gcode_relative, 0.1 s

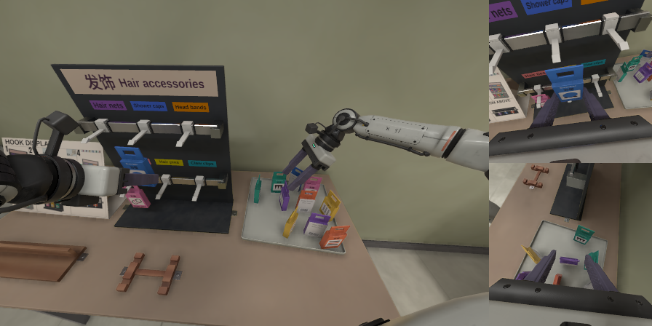R 518 -318 160, 15 48 -87, 96 -29 0, 73. L 529 132 285, 67 -30 -68, -41 -91 0, 57. Base. Head -18 38. Camera 152 -27 577, 75 -24 -62, -31 -95 0

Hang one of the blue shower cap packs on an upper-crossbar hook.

T2 G91 G1 X0.3 Y2.6 Z1.6 A0.3 B-0.2 C0.6 S52.7
